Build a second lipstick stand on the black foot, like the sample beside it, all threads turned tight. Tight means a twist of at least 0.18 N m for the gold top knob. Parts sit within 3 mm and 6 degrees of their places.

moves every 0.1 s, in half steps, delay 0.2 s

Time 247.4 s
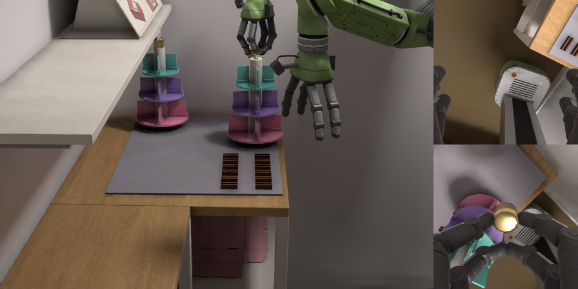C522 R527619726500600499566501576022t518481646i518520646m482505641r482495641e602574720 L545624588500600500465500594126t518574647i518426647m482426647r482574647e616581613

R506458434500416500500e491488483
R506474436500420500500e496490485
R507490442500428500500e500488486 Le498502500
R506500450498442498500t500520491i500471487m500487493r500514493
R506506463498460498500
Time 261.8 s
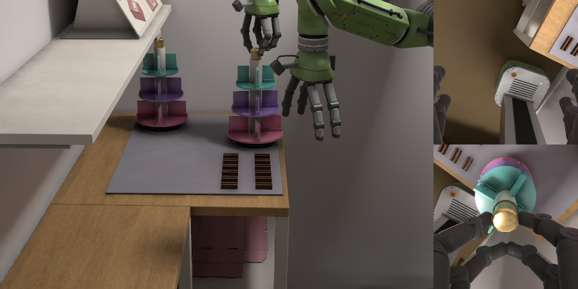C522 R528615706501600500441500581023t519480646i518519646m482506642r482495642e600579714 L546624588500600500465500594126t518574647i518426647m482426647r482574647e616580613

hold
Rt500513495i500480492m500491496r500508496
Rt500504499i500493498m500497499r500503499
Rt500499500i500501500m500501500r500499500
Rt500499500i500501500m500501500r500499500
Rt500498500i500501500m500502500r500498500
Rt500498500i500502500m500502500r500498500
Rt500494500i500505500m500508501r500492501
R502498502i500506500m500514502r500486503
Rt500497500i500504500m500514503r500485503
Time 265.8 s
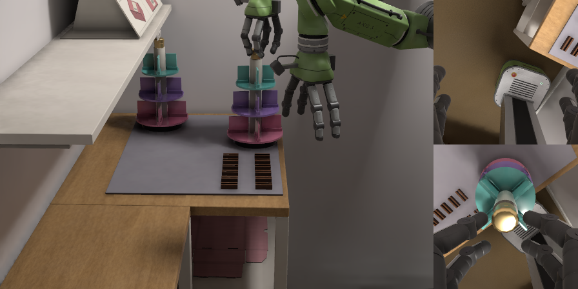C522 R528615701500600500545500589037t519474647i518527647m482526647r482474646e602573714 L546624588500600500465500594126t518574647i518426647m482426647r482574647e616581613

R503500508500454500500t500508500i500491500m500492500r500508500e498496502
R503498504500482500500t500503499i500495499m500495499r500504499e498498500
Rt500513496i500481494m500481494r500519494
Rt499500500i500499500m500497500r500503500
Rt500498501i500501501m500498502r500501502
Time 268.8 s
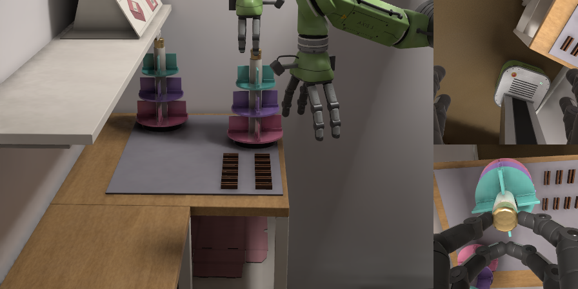C522 R520615704500600500482500402022t518481646i518519646m482506642r482494642e593574713 L546624588500600500465500594126t518574647i518426647m482426647r482574647e616581613

R518502513500618500500e515506504
R520502509500616500500e515506504
R521502505500616500500e516506501
R521500503500618500500e516508499
R520502497500618500500
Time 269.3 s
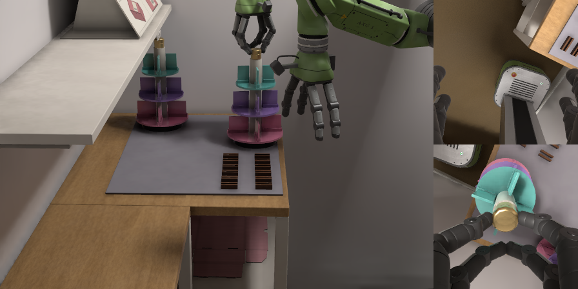C522 R523615708500600500405500467022t518481646i518519646m482506642r482494642e597574715 L546624588500600500465500594126t518574647i518426647m482426647r482574647e616580613

R519502495502614500500
R517500493500600498500
R511502492500580498500
R507502495500548500500
hold
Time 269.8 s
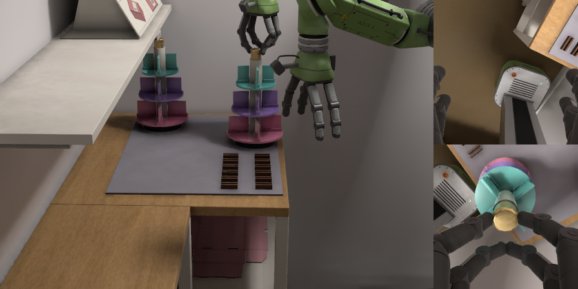C522 R527615707500600500427500568022t518481646i518519646m482506642r482494642e599579715 L546624588500600500465500594126t518574647i518426647m482426647r482574647e616581613

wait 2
Rt500508497i500488496m500495498r500505498
Rt500501500i500499500m500499500r500501500
Rt500499500i500501500m500501500r500499500
Rt500498500i500501500m500501500r500498500
Rt500498500i500502500m500502500r500498500
Rt500497500i500502500m500503500r500497500
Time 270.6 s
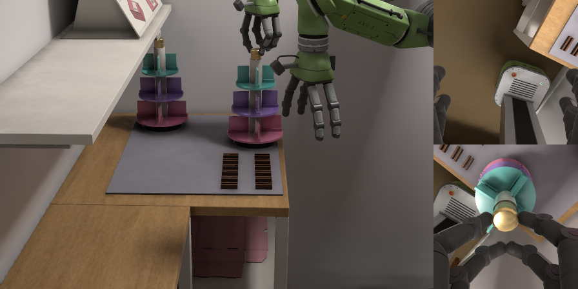C522 R528615706500600500437500578026t518479646i518521647m482507643r482493643e600580715 L546624588500600500465500594126t518574647i518426647m482426647r482574647e616581613

Rt500493500i500507500m500513502r500487502
Rt500495500i500506500m500515503r500485503
Rt500498500i500503500m500514503r500486503
Rt500501500m500509502
R500498502500484500500r500495501
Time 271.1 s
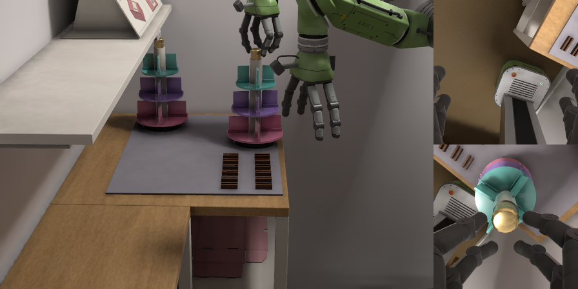C522 R528615706500600500437500578039t518472646i518527647m482519645r482480645e600580715 L546624588500600500465500594126t518574647i518426647m482426647r482574647e616581613

R497498507500456500500
R493498507500424500500
R489498508500400500500m500501500
R485500506500388500500e490472502 Le498502500
R485500504500384500500
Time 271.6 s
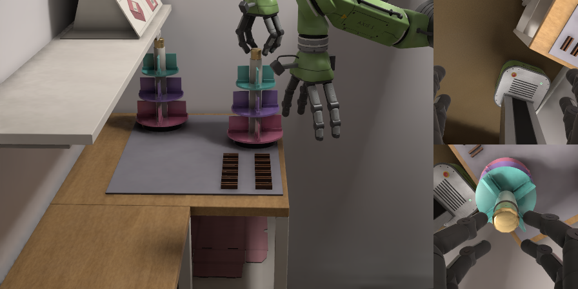C522 R526615707500600500408500539037t518473646i518527647m482526647r482474647e599577715 L546624588500600500465500594126t518574647i518426647m482426647r482574647e616581613

R486498500498384500500
R485500496498384500500
R487498492500384502500
R488498490500382502500
R492498487500384500500e489492496
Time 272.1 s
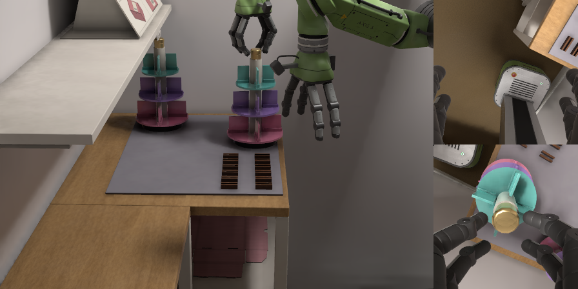C522 R522615707501600500421500439037t518473646i518527647m482526647r482474647e596571715 L545624588500600500465500594126t518574647i518426647m482426647r482574647e616581613

R496500485500384500500e489500494
R499498482498382500500e493500495
R501498484498382500500e497498494
R506500485500384500500e501502494
R510500484500384500500e503502495
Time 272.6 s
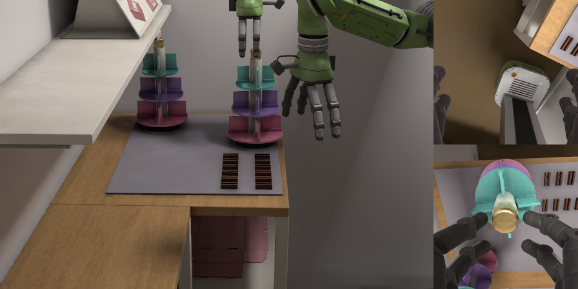C522 R520615703501600500515500401037t518473646i518527647m482526647r482474647e594570713 L546624588500600500465500594126t518574647i518426647m482426647r482574647e616581613

R514498486498384500500e508502497
R514498488498384500500e510506498
R517500491498382500500e510508498
R519500495500382500500e512506500
R520498499500384500500e514506502
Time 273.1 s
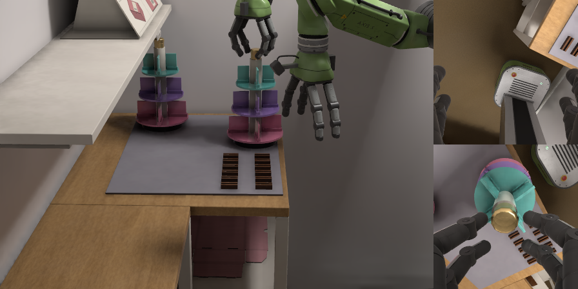C522 R522615699501600500589499454037t518473646i518527647m482526647r482474647e596570712 L546624588500600500465500594126t518574647i518426647m482426647r482574647e616581613

R521498503500384500500e514508502
R519498507498382500500e513506504
R518500511498382500500e513508504 Le498498500
R514498514498382500500e509506505
R512500514500384500500e507502505
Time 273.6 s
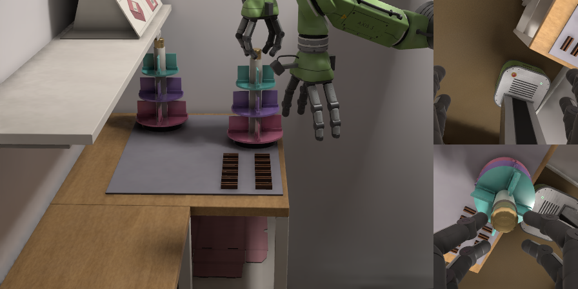C522 R527615700500600500583500555037t518473646i518527647m482526647r482474647e600572713 L546624588500600500465500594126t518574647i518426647m482426647r482574647e616581613

R508498515500392500500e505500503
R506500513500408500500e503506504 Le498498500
R504500510500436500500t500505500i500494500m500495500r500505500e500502502
R503500506500470500500t500511500i500489500m500490500r500510500e498498500
Rt500507498i500489497m500489497r500511497
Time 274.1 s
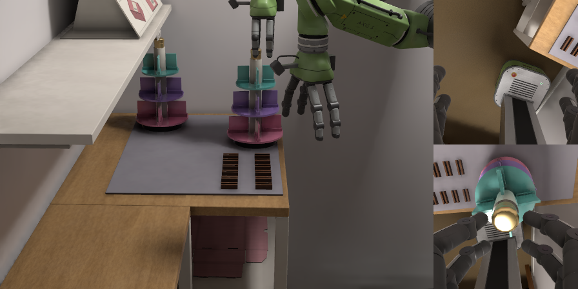C522 R529615703500600500505500600037t518474646i518527647m482526647r482474647e602573714 L546624588500600500465500594126t518574647i518426647m482426647r482574647e616581613

Rt500501500i500498500m500499500r500501500
Rt500499500m500497501r500503501
Rt500512497i500484495m500487496r500513496
Rt500524490i500467484m500470485r500530485
Rt500531484i500457475m500463476r500537476
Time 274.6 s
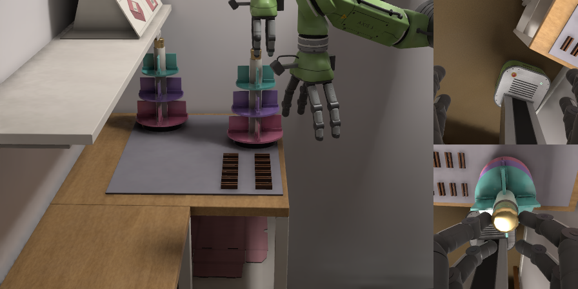C522 R529615704501600500498500600026t518479647i518521647m482515646r482485646e602573714 L546624588500600500465500594126t518574647i518426647m482426647r482574647e616581613

R502498498500516500500t500527486i500462478m500477485r500523485
R501498494500544500500t500525488i500464481m500480489r500520489
R498498490500574500500t500524490i500466483m500482491r500518491
R496498486500600500500t500523490i500467484m500483491r500517491
R494498487500612500500t500522491i500468485m500484492r500516492e487506494
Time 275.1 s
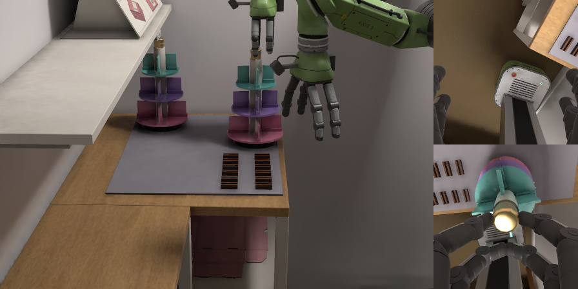C522 R529615702501600500519500598022t518481646i518520646m482505641r482495641e602574714 L546624588500600500465500594126t518574647i518426647m482426647r482574647e616581613

R490500489502616500500t500521491i500470486m500485492r500515492e487496496
R489500492502618500500t501520492i500471487m500487493r500513493e485494496
R487500494502618502500t501519492i500472488m500488494r500512494e483496497
R486500498500618502500t501519493i500473489m500489495r500511495e484496499
R486498502500618500500t500518493i500474489e482494499
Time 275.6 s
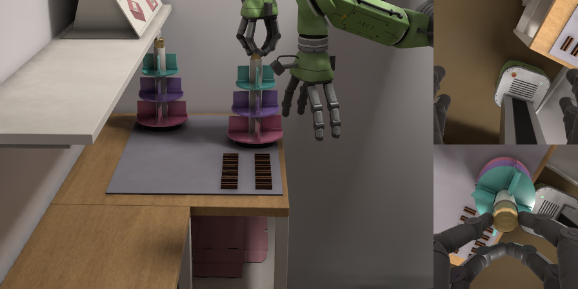C522 R525616699501600500597499525023t518481646i518520646m482505642r482495642e598575712 L545624588500600500465500594126t518574647i518426647m482426647r482574647e616580613

R485498506500618500500m500490495r500510495e482498499
R487500510500616500500t500518493i500476490e486498500
R490500514500618500500t500517494m500491496r500509496e488500502
R492500515500618500500i500477491m500492496e490500504
R495500517502618500500t500516494r500508496e492502503
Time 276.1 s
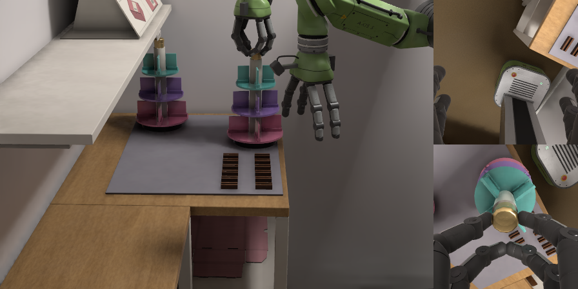C522 R521615700501600500577499436023t518480647i518520647m482506642r482494642e595574712 L545624588500600500465500594126t518574647i518426647m482426647r482574647e616581613

R499500518502618500500i500478491e497500505
R503500520500618500500t500515494i500479492m500493497r500507497e501502506
R507500519500618500500m500494497r500506497e503502506
R509500517500616500500e507502505
R513500516500616500500e509500505
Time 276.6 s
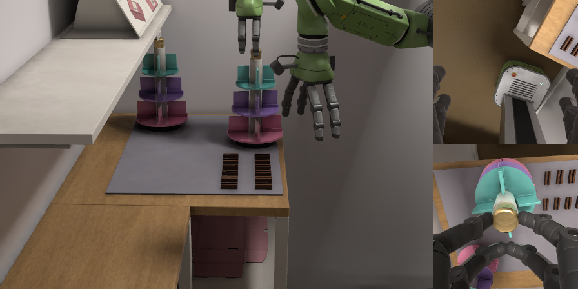C522 R520616704500600500481500402023t518481647i518520647m482506642r482494642e593574713 L545624588500600500465500594126t518574647i518426647m482426647r482574647e616581613

R516500514500618500500i500480492e511502504
R518500509502618500500t501514495e513502504
R519500507502618500500e514502502
R521500503500618500500i500479492e514504502
R520500499500618500500e514506500
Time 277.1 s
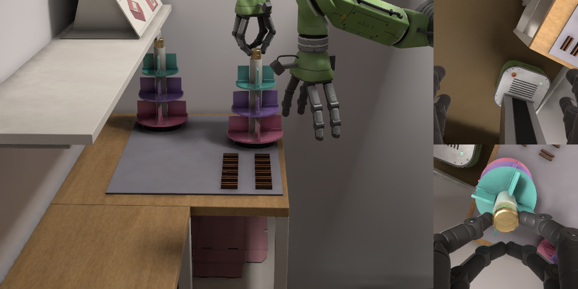C522 R523616708501600500402501478023t518481647i518520647m482506642r482494642e597575715 L545624588500600500465500594126t518574647i518426647m482426647r482574647e616580613

R519500495500616500500
R517500493502608500500
R513500492500592500500
R509500493500562500500
R506500497500530500500
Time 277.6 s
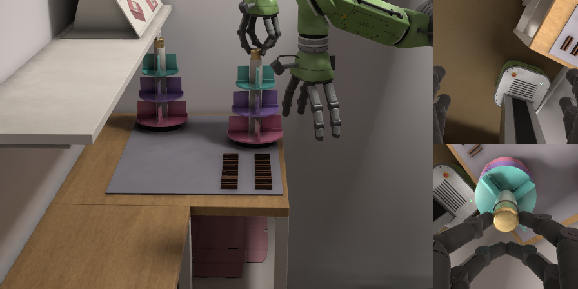C522 R527616707500600500428500569023t519480647i518520647m482506642r482494642e600579715 L546624588500600500465500594126t518574647i518426647m482426647r482574647e616580613

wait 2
Rt500511496i500484494m500496498r500505498
Rt500504499i500495499m500498500r500502500
Rt500499500i500501500m500501500r500499500
Rt500499500i500501500m500501500r500499500
Rt500498500i500501500m500502500r500498500
Rt500498500i500502500m500502500r500498500
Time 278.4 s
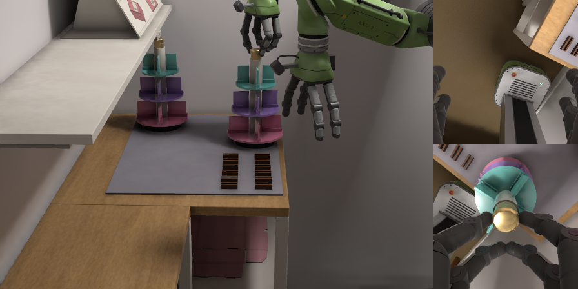C522 R528616706500600500438500578028t519478647i518522647m482508643r482492643e600579715 L546624588500600500465500594126t518574647i518426647m482426647r482574647e616580613

Rt500494500i500505500m500508501r500492501
Rt500494499i500506499m500514502r500486502
Rt500496500i500503500m500514503r500485503
Rt500500499i500501500m500511503
R502498500500494500500t500501500m500507502r500493502
R499498504500470500500
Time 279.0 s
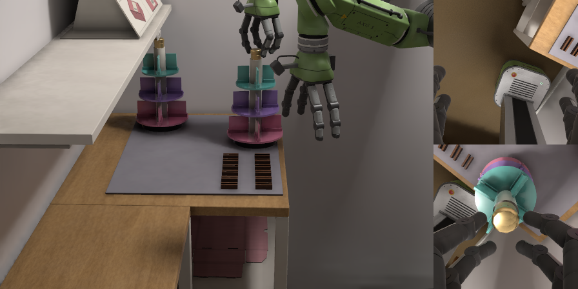C522 R528616706500600500438500578039t519472647i518527647m482521645r482479645e600579715 L546624588500600500465500594126t518574647i518426647m482426647r482574647e616580613

R495498507500440500500
R489500510500410500500
R487498508500392500500
R485498506498384500500
R484498503498384500500
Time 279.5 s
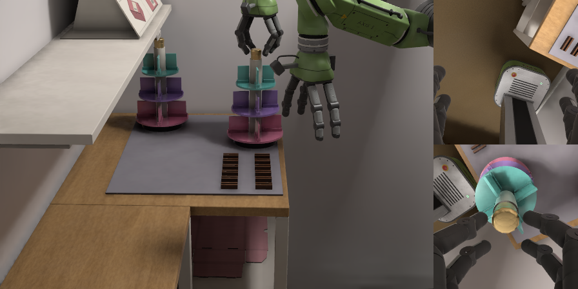C522 R526616708500600500408500539038t519473646i518527647m482526647r482474647e599577715 L546624588500600500465500594126t518574647i518426647m482426647r482574647e616580613

R484498499500384500500
R487500492500382502500
R488498490498382502500
R490498487498382500500
R494498485500382500500e487492494
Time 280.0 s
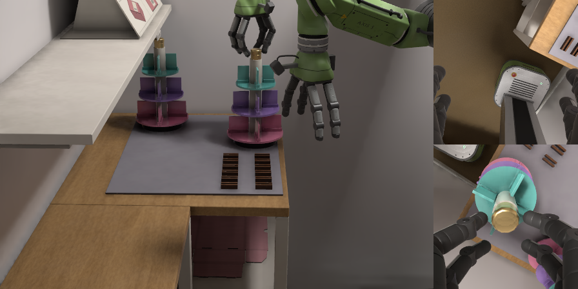C522 R521616707500600500428500430038t519473646i518527647m482526647r482474647e596571714 L545624588500600500465500594126t518574647i518426647m482426647r482574647e616580613

R497498482500382500500e491496493
R499498484500382500500e495500495
R503498483498384500500e499500494
R510500484498382500500e503504495
R512498484498382502500e507502495
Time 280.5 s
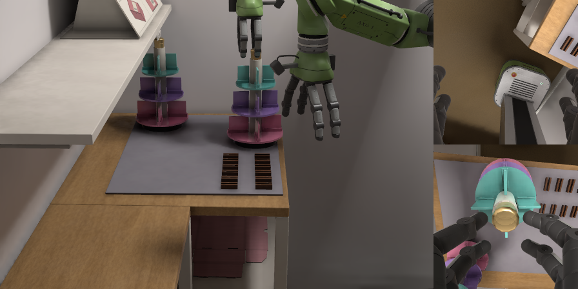C522 R520616703501600500516500401038t519473646i518527647m482526647r482474647e594569713 L545624588500600500465500594126t518574647i518426647m482426647r482574647e616580613

R514498488500382502500e508502497
R517498491500382500500e508506497
R519500495500382500500e510512498 Le498500498
R520500497498382500500e512512500 Le498498500
R520498501498382500500e512506502
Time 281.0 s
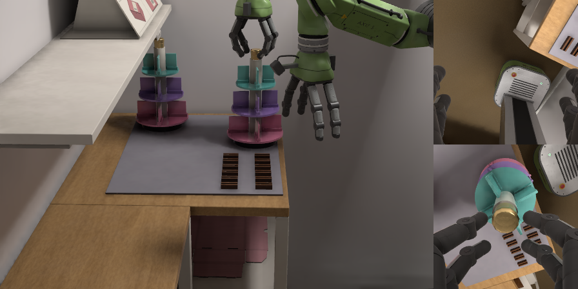C522 R523616699500600500597500476038t519473646i518527647m482526647r482474647e597571712 L546624588500600500465500594126t518574647i518426647m482426647r482574647e616581613

R519498505500382500500e512506502 Le498498500
R518498509500382500500e513508504 Le498496500
R516500512500382500500e511504504
R514500514500382500500e509506505 Le500496500
R510498515498384500500e507506505 Le498506498
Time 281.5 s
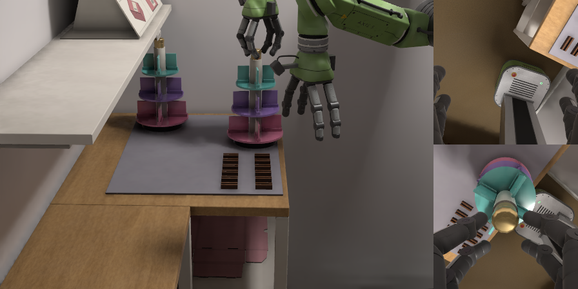C522 R528616701501600500568500574038t519473646i518527647m482526647r482474647e601573713 L546624588500600500465500594126t518574647i518426647m482426647r482574647e616580613

R506500515498400500500e505500505
R504498514500420500500t500502500i500497500m500497500r500503500e503492504
R503498508500454500500t500508500i500491500m500495500r500505500
R503500504500482500500t500510500i500493500m500495500r500505500
Rt500504500i500494500m500495500r500505500
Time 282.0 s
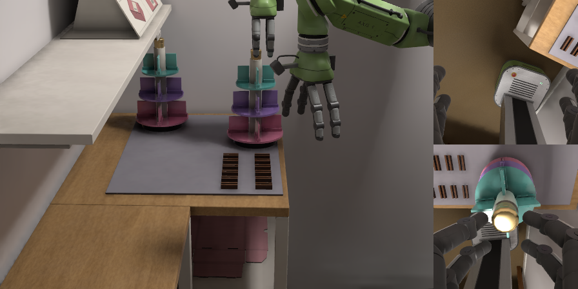C522 R529615704501600500496500600032t519476646i518524647m482524647r482476647e602572714 L546624588500600500465500594126t518574647i518426647m482426647r482574647e616580613

Rt500499500i500499500m500495500r500505500
Ri500499499m500495500r500505500
Rt500513495i500482493m500485494r500515494
Rt500524490i500467484m500472485r500528485
R502498500500506500500t500531485i500459477m500466479r500534479
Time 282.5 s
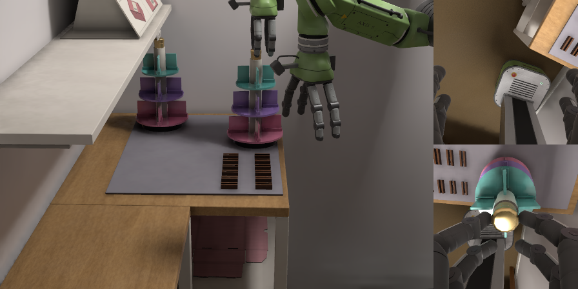C522 R529615704501600500494500600027t519478647i518521647m482517647r482483647e602572714 L546624588500600500465500594126t518574647i518426647m482426647r482574647e616580613

R501498496500530500500t500528487i500462479m500478487r500522487
R501498492500558500500t500527488i500463481m500481490r500519490
R498500488500588500500t500525489i500465483m500483491r500517491
R496500486502606500500t500524490i500467484m500484492r500516492
R492500487502612500500t500522491i500468485m500486493r500514493e489504494
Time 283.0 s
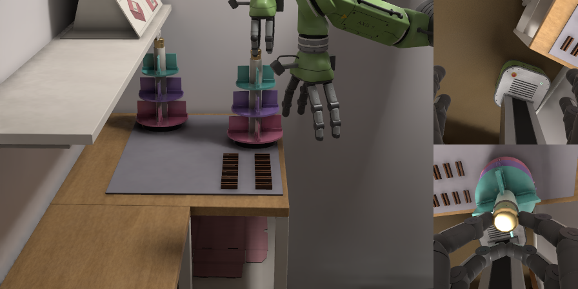C522 R528616702501600500532500595022t518481646i518519646m482505641r482495641e601575714 L546624588500600500465500594126t518574647i518426647m482426647r482574647e616580613

R490500489500614500500t500521491i500470486m500487493r500513493e489496496
R489500492500616500500t500520492i500471487m500488494r500512494e487494496
R487500494500616500500t500519492i500472488m500490495r500511495e485496496
R486500498500616500500i500473488r500510495e483496497
R486500502500616500500t500518493i500474489m500491496r500509496e486498498
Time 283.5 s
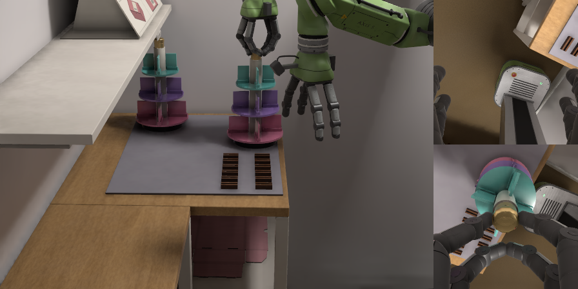C522 R525615699501600500598499522023t518481646i518520647m482505641r482494642e598574712 L546624588500600500465500594126t518574647i518426647m482426647r482574647e616580613

R487500506500616500500e484500499
R487500508500614500500t500517493i500475489m500492496e486502500
R488500512500616500500i500475490r500508496e484504501 Le498500500
R490500514500612500500i500476490e490500502
R494500513500598500500
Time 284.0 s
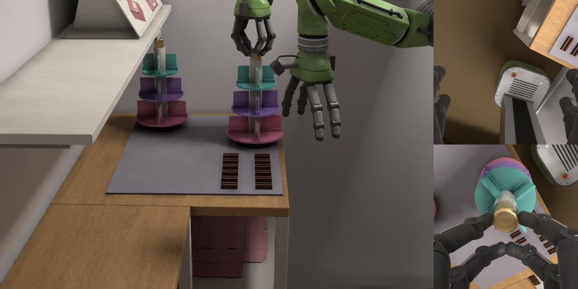C522 R521616700500600500576500434023t518481646i518520647m482506642r482494642e595574712 L546624588500600500465500594126t518574647i518426647m482426647r482574647e616580613

R498500511500578500500t500513495i500481493m500494497r500506497
R499500506500546500500t500504499i500493498m500498499r500502499
R500500502500518500500t500499500i500501500m500501500r500499500
Rt500499500i500501500m500501500r500499500
Rt500499500i500502500m500502500r500498500
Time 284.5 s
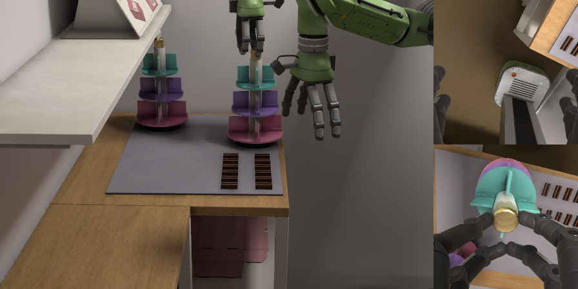C522 R520616703501600500518500402024t518480647i518520647m482506642r482494642e593576713 L546624588500600500465500594126t518574647i518426647m482426647r482574647e616580613

Rt500498500i500502500m500502500r500498500
Rt500495500i500505500m500508501r500492501
Rt500493500i500506500m500514503r500486503
R504498501t500495500i500503500m500514504r500486504
Rt500499500m500511503r500489503
R502496502m500507502r500493502
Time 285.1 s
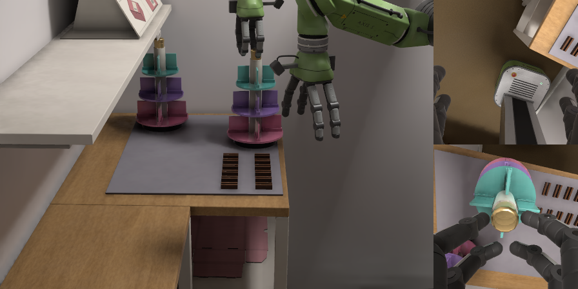C522 R520616703501600500517500402036t518474647i518526647m482514643r482486643e593576713 L545624588500600500465500594126t518574647i518426647m482426647r482574647e616580613

R500488502e498486500
R502482502e500478500 Le498508498
R502486500e498484500
Rm500501500e496496501
hold
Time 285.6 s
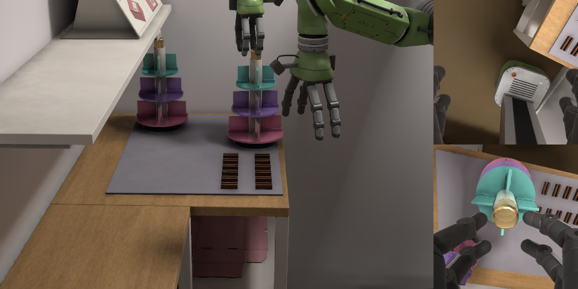C522 R520614703500600500517500402038t518473647i518527647m482526647r482474647e593573713 L545624588500600500465500594126t518574647i518426647m482426647r482574647e616580613

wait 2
R500498500t500503500i500496500m500497500r500503500
Rt500505500i500494500m500495500r500505500
Rt500505500m500495500r500505500
Rt500505500i500494500m500495500r500505500
Rt500505500i500494500m500495500r500505500
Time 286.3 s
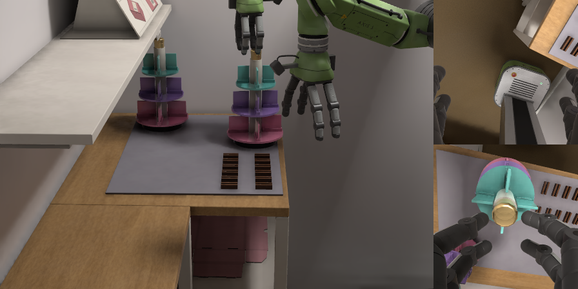C522 R519613702500600500517500402031t518476647i518523647m482523647r482477647e592573713 L546624588500600500465500594126t518574647i518426647m482426647r482574647e616581613

R502500502t500505500i500494500m500495500r500505500
Rt501501500i500499500m500495500r500505500
Rm500495500r500505500
Ri500499499m500495500r500505500
Rm500495500r500505500
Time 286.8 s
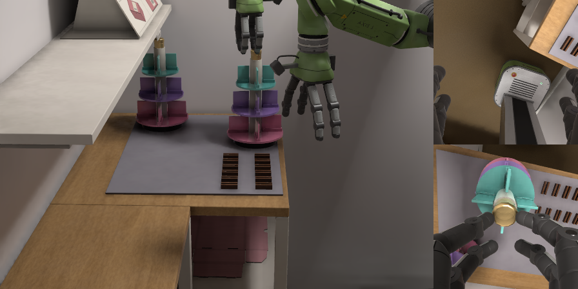C522 R519613702500600500517500402023t518480647i518519648m482516647r482484647e592573713 L546624588500600500465500594126t518574647i518426647m482426647r482574647e616581613

Rm500495500r500505500
Rm500495500r500505500
Rm500495500r500505500
Rm500495500r500506500
Rt500507498i500491497m500493497r500508497
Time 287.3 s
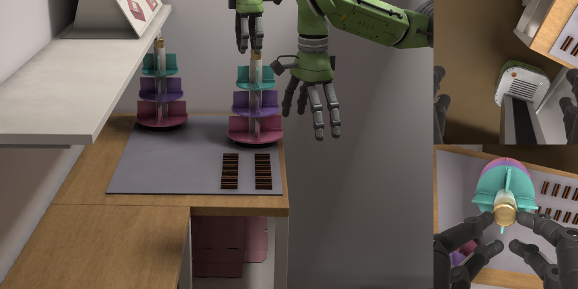C522 R519613702501600500517500402023t519480647i518519647m482510647r482490647e592573713 L546624588500600500465500594126t518574647i518426647m482426647r482574647e616581613

Rt500519493i500474489m500477487r500523487
Rt500529485i500461477m500465474r500535473
Rt500528485i500461477m500465474r500535474
Rt500521488i500466480m500467477r500532477
R502508502t500522488i500465479m500467476r500533476
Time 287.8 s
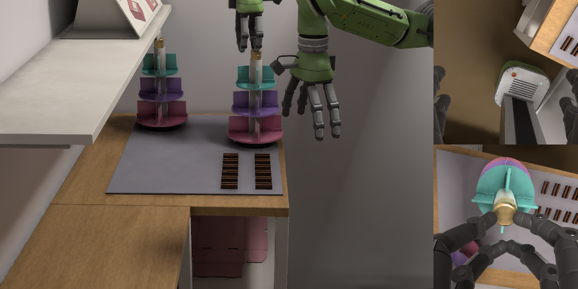C522 R519613702500600500517500402012t519487645i518514645m482505645r482496646e592572713 L546624588500600500465500594126t518574647i518426647m482426647r482574647e616581613

R502512502t500523487i500465478m500466475r500534475
R504516501i500464477m500465474r500534474
R502518502500504500500t500524486i500463476m500464473r500535473
R503518506500528500500t500525486i500462476r500536472
R504518512500556500500e503516504
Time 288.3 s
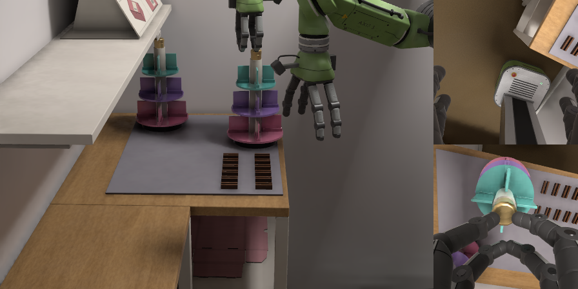C522 R519613702500600500517500401012t519486645i518514645m482505645r482496645e592573713 L546624588500600500465500594126t518574647i518426647m482426647r482574647e616581613

R504518515500584498500e505514505
R509518517500602498500e509512507
R513518516500610500500e513512506
R514518514502610500500
R516518512502596500500
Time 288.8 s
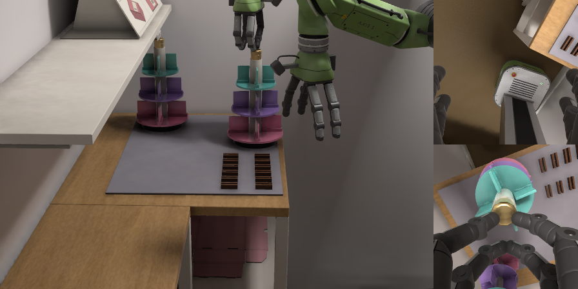C522 R520613705501600499455500411012t519486645i518514645m482505645r482496645e592573714 L546624588500600500465500594126t518574647i518426647m482426647r482574647e616581613

R513518508502578500500
R511518502500546500500
hold
Re512482498
hold
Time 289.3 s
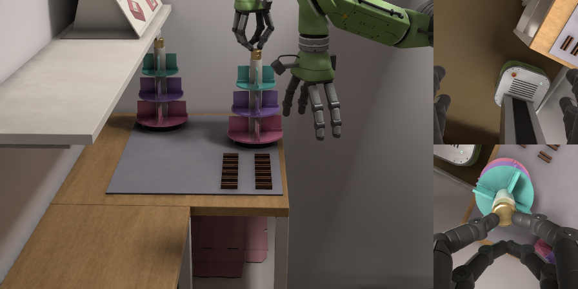C522 R522613708500600499410499456012t518486645i518514645m482505645r482496645e594576715 L546624588500600500465500594126t518574647i518426647m482426647r482574647e616581613

R504516499502510500500 L500498500
R510516500502550498500e514504500
R516516501502586498500e520496501
R514516500502568500500e518498499
R508516499502530500500
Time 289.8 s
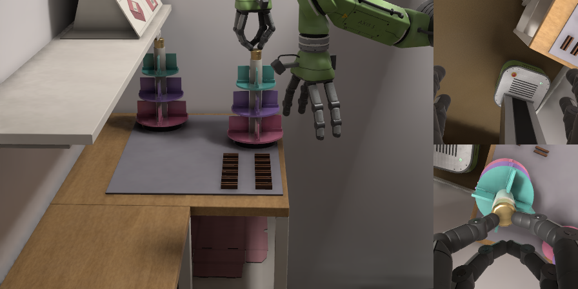C522 R523613708500600499401500485012t517486645i518514645m482505645r482496645e595575715 L546623588500600500465500594126t518574647i518426647m482426647r482574647e616580613

hold
hold
hold
hold
hold
